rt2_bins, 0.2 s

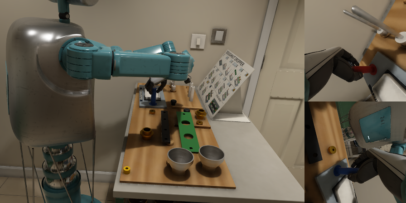R 471 -12 97, 8 48 -87, -98 17 0, 21, tips 15 27 125, 21 63 126, 4 63 126. L 593 213 97, -39 23 -89, -50 -86 -1, 21, tips 16 -27 124, 21 -63 126, 4 -63 125. Base. Camera -124 -943 532, 49 77 -41, 86 -51 7

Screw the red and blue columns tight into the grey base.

0 128 128 128 128 128 128 213 128 133 128 128 127 128 128 129 128 128 128 128 128 128 128 210 128 125 127 128 129 128 128 128 128 128 128 128
